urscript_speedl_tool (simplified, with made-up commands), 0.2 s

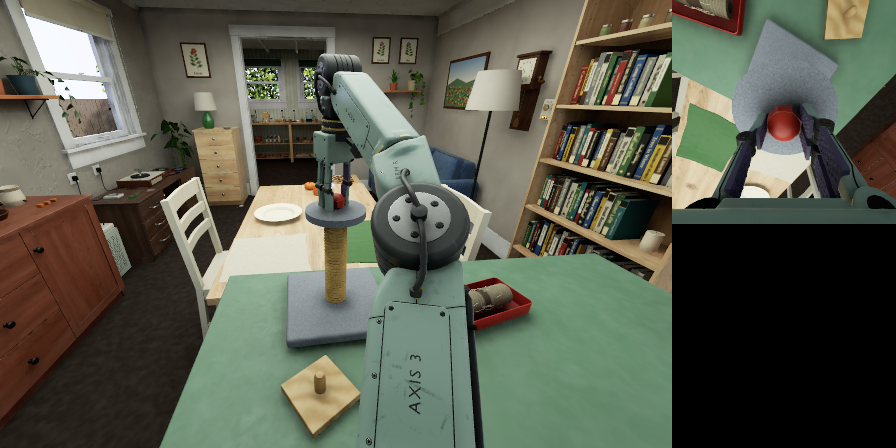R -1 210 586, -2 100 6, -81 2 -59, 39. Base. Camera 518, 0 42 91, 100 0 0

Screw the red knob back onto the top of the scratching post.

speedl(in_tool([0.000, 0.000, 0.000, 0.00, 0.00, 0.00]), a=5)
rq_move(186)
set_base([0.000, 0.000, 0.00])
